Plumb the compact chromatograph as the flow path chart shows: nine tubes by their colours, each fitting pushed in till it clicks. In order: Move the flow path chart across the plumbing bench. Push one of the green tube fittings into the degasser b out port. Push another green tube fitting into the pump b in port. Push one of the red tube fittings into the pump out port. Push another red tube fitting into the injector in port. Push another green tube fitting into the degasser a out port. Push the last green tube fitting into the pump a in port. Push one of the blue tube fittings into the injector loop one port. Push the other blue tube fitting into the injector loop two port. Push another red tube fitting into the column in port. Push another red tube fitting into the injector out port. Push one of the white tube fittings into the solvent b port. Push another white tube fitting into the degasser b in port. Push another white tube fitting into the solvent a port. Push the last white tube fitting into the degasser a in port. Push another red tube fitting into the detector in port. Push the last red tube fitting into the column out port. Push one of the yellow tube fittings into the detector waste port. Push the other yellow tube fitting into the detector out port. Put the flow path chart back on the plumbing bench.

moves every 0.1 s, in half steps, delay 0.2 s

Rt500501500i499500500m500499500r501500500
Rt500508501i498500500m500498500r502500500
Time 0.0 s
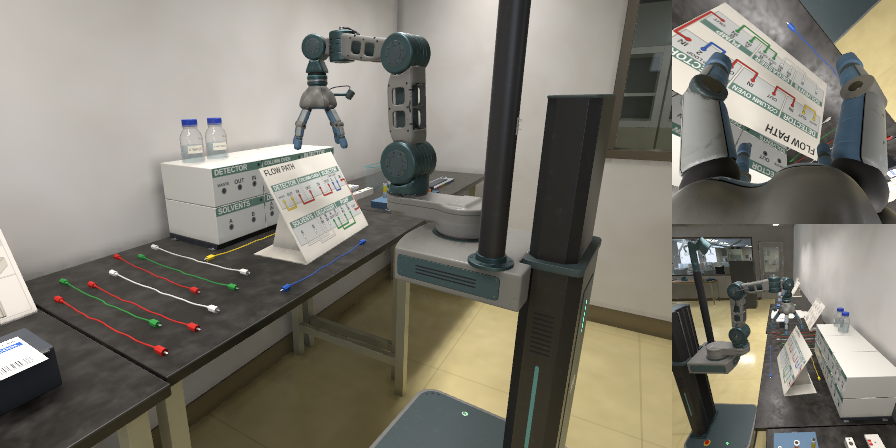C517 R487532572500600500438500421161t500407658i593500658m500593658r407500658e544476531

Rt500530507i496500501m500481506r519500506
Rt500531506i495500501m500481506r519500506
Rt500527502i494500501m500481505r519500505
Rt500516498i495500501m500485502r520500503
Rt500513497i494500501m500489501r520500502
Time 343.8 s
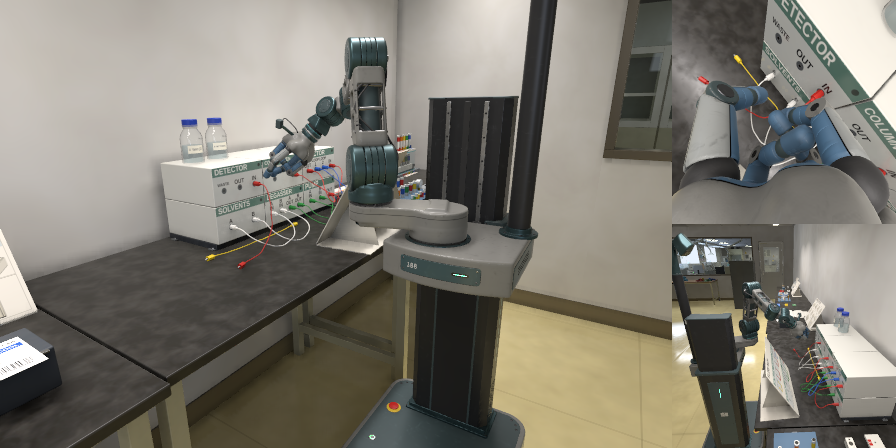C517 R450558576431572497524527593010t500458658i503500651m500487638r523500598e518479525

R474500448500460500500
R474500448500460500500
R475502447501460502500
R475504447499462503500
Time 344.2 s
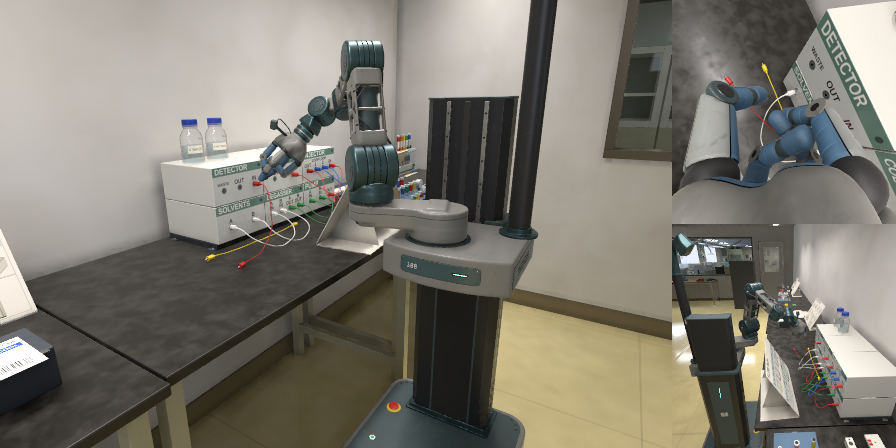C517 R445558564435573478496526596010t500458658i503500651m500487638r523500598e515480530

R474510448498462501500
R475522450500460500500
R475536452500460500500
R476550454500462500500
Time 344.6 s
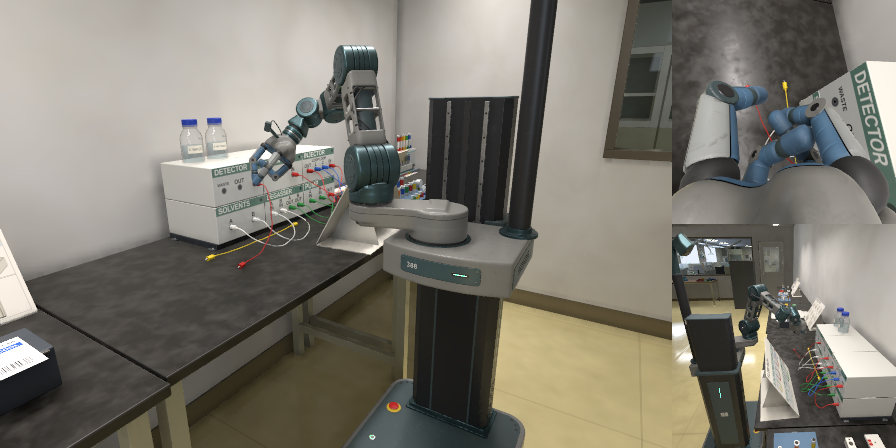C517 R440559553443572461469526592010t500458658i503500651m500487638r523500598e510483535

R476568458500462500500
R477584460500462500500
R480592461498462501500
R481596463501462502500
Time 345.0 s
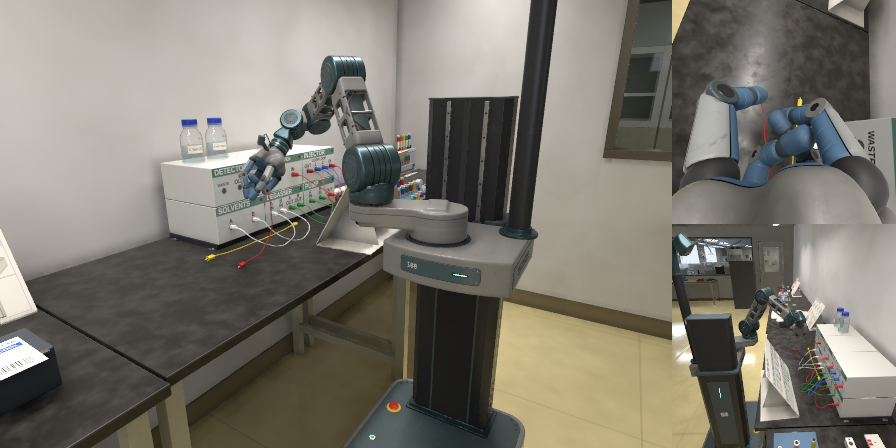C517 R435571543457572446445526579010t500458658i503500651m500487638r523500598e500491542

R482596464501464502500
R483592466500468500500
R488578477500476500500
R494560488503486501500
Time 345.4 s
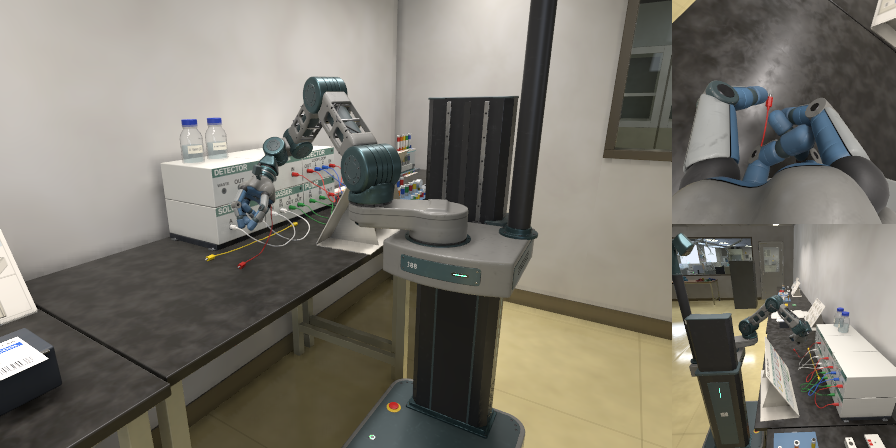C517 R432592535473572436425526561010t500458658i503500651m500487638r523500598e488505549

R497532495503494501500
hold
R500500500500500500500
hold
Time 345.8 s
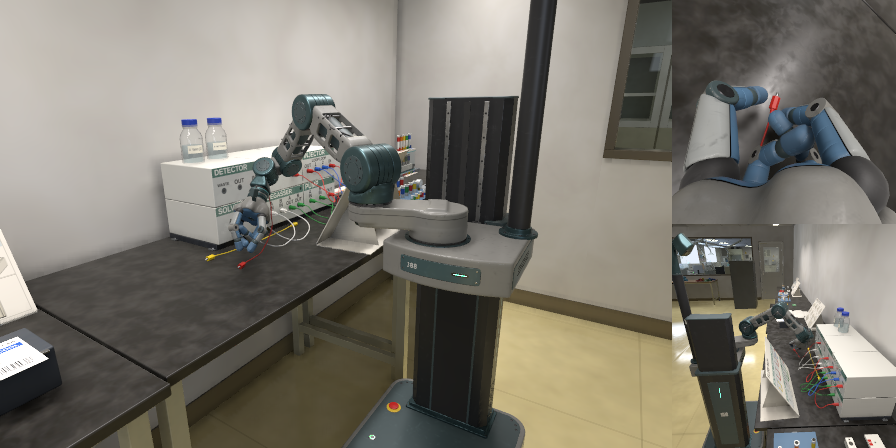C517 R431602532479572434419526553010t500458658i503500651m500487638r523500598e484510550

hold
R497516495500504500500
R495534489500506500500
R494538488499506498500
R496532493
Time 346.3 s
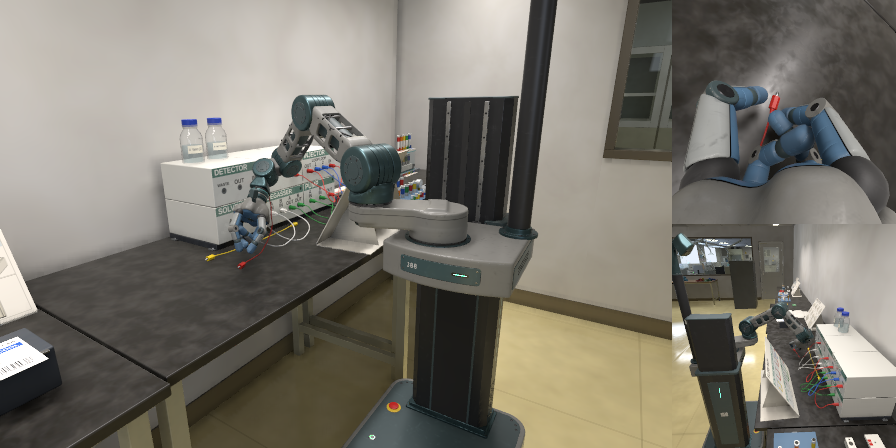C517 R430604531478572434420526554010t500458658i503500651m500487638r523500598e483512550

R499524498
R500520500
R500512500
hold
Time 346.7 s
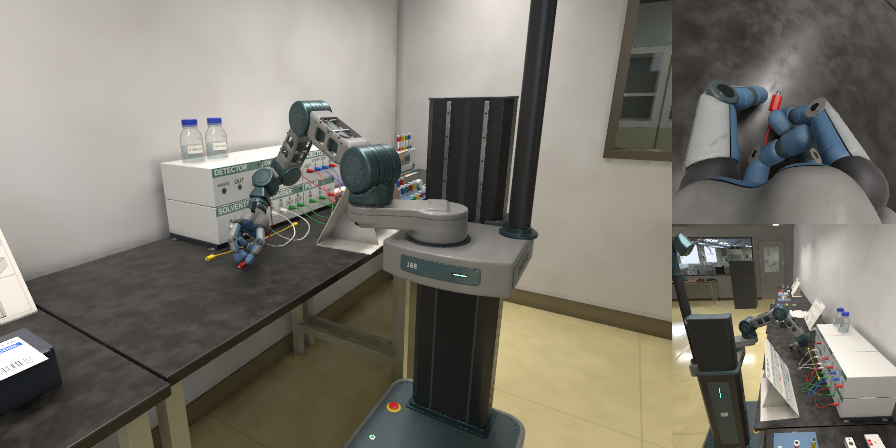C517 R430611530477572434421527556010t500458658i503500651m500487638r523500598e482515551

hold
Rt500515501
hold
Rt500517500
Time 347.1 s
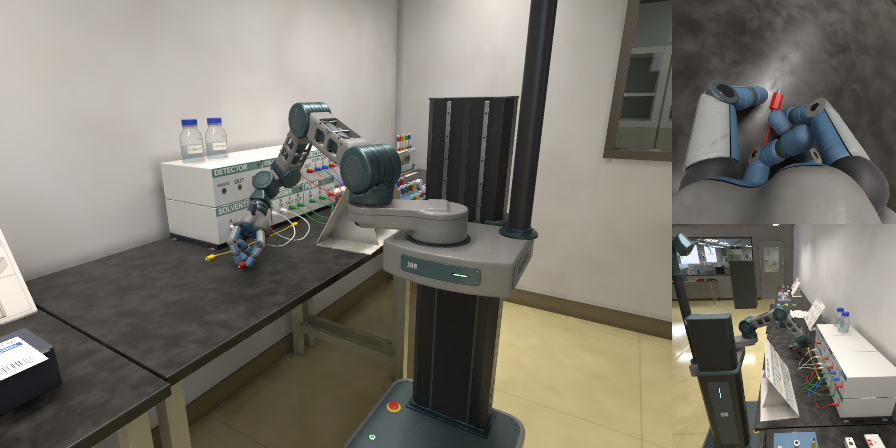C517 R430612530477572434421526556009t500459658i503500651m500487638r523500598e482515551

Rt500516498
Rt500521495
Rt500524492
Rt500528487
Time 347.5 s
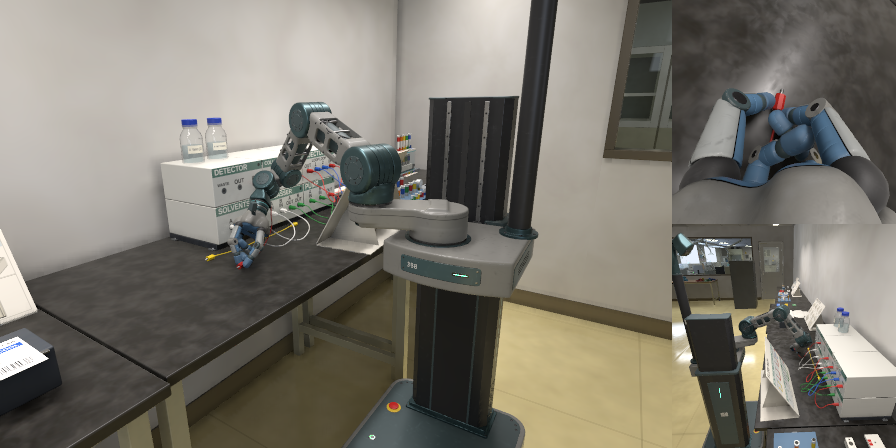C517 R430611530478571434421527555000t500472661i503500651m500487638r523500598e482515551

Rt500530485
hold
Rt500530485
hold
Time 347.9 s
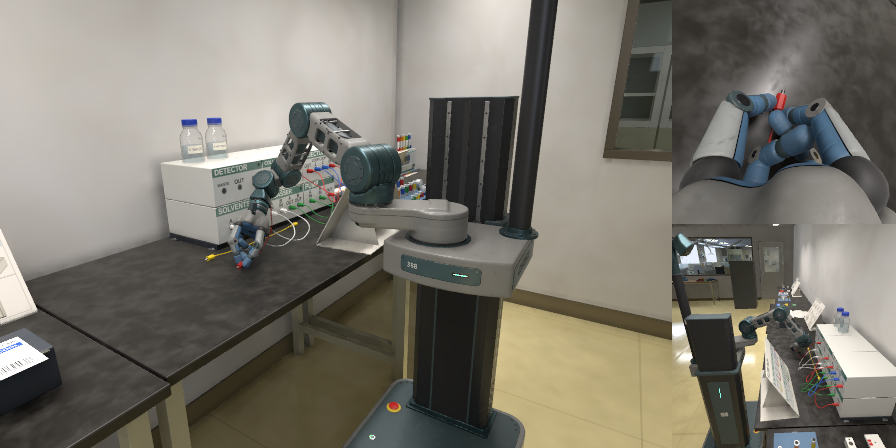C517 R430611530478571433421527555000t500473661i503500651m500487638r523500598e482515551

hold
R499480503503504501500
R504452507500510500500
R510426515500516500500
R516414528500524500500
R519408537500532500500
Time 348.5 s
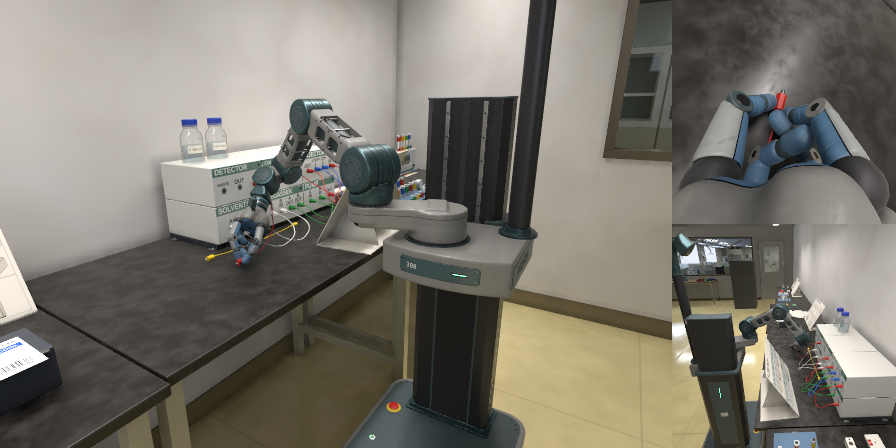C517 R430605531475571434424527559000t500474661i503500651m500487638r523500598e486508549

R522408543500536500500
R523408545500538500500
R523408545498536501500
R525410545498536501500
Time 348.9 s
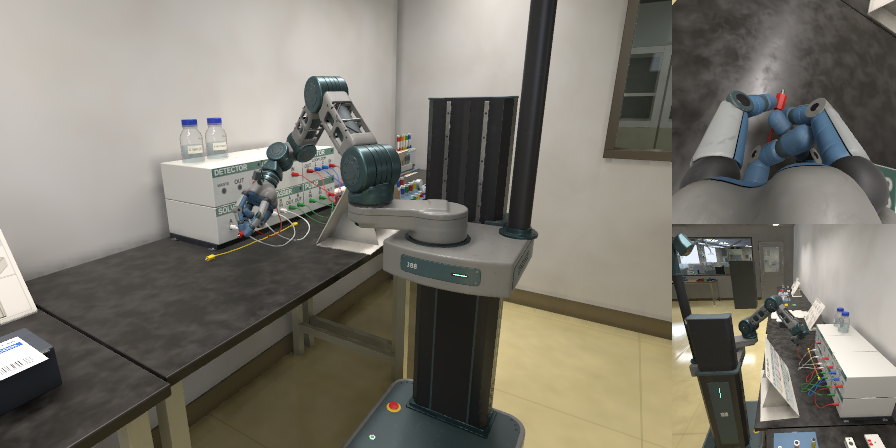C517 R434586539460572443440527576000t500474661i503500651m500487638r523500598e498494544

R527414549500538500500
R527424553500538500500
R529434557500538500500
R531446565500538500500
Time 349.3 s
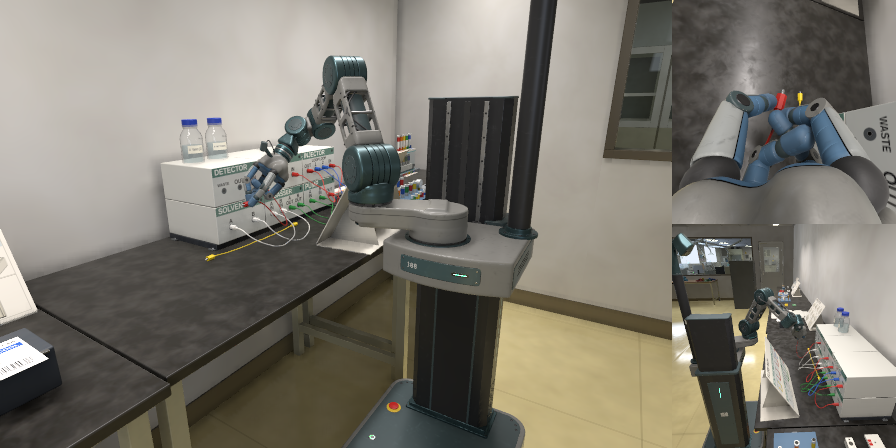C517 R439567550446572457463526589000t500474661i503500651m500487638r523500598e509484536

R534456566500538500500
R537470573498538501500
R538482579500538500500
R541492585500538500500
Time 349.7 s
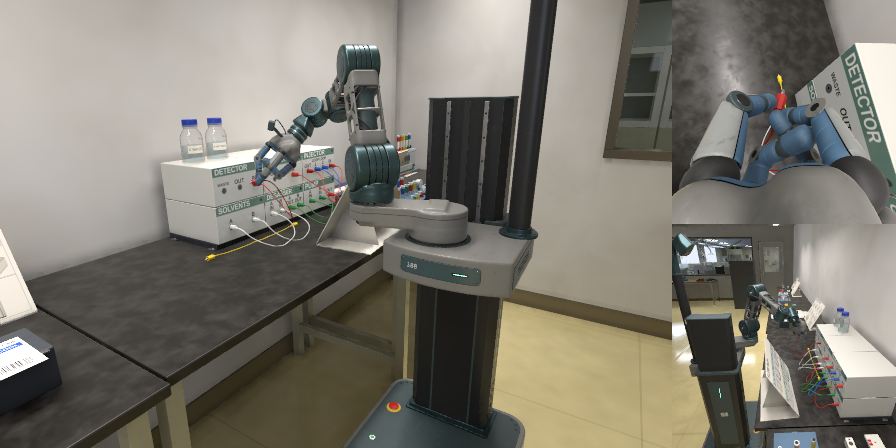C517 R445556564436572473490526596000t500474661i503500651m500487638r523500598e516480532

R541498585500538500500
R540504587500538500500
R539508586502538499500
R536514583502540499500
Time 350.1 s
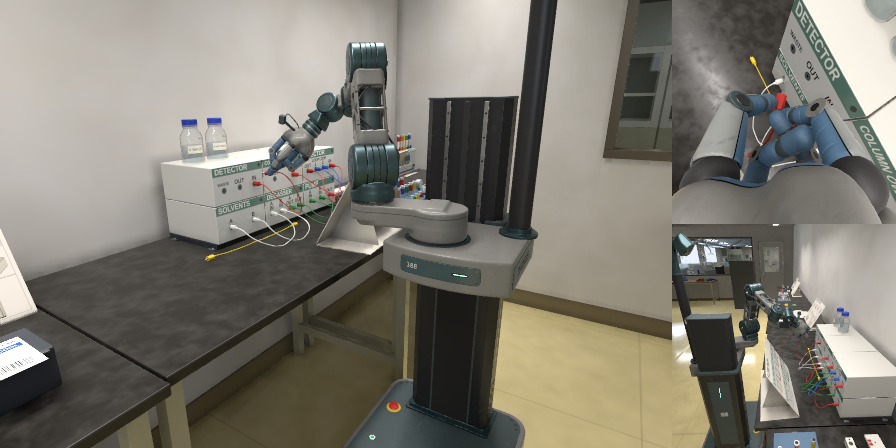C517 R453555582431572492516527595000t500474661i503500651m500487638r523500598e520480534

R529520579502538499500
R520532575502536499500
R509542570502534499500
R493544553502524499500
